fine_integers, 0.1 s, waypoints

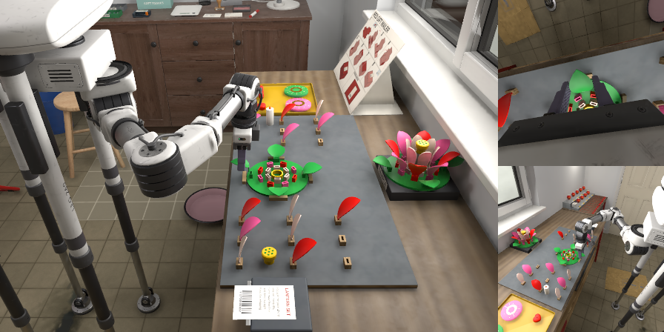R 559 22 74, -7 0 -100, -1 100 0, 41. Base. Camera 628 -945 733, -4 82 -57, 100 3 -3
55935,2153,7428,142,-30710,34,4136,0,0,0

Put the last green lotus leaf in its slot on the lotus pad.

56519,2094,6736,148,-30707,159,3810,5,52,-5
